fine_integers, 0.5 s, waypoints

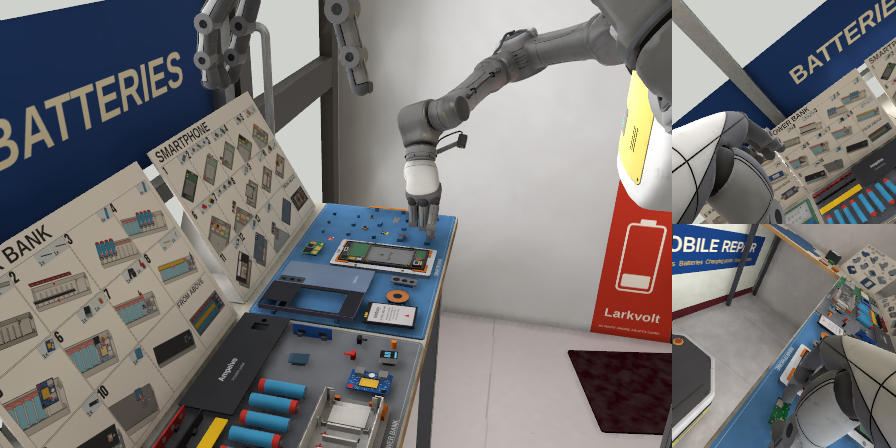R 439 -156 884, -8 0 -100, -14 99 1, 11, tips 17 31 122, 18 70 123, 7 47 76, -11 45 67. L 483 506 1346, 0 0 -100, -100 0 0, 104, tips 9 10 133, 25 -112 135, 6 -113 135, -11 -113 131. Base. Camera 299 1017 1464, 25 -87 -43, -96 -27 -1
43899,-15582,88358,2190,-30578,-66,1090,1655,3126,12168,1794,6957,12334,685,4716,7605,-1078,4451,6733,48329,50560,134579,22207,-22197,-5,10370,877,989,13310,2490,-11247,13484,646,-11255,13531,-1139,-11327,13128,0,0,0

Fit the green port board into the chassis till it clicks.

43916,-15509,88641,2097,-29574,-7,975,1613,3216,12145,1786,6865,12304,681,4721,7601,-1076,4453,6725,48302,50555,134582,22196,-22187,3,10370,877,989,13310,2490,-11247,13484,646,-11255,13531,-1139,-11327,13128,4,14,4
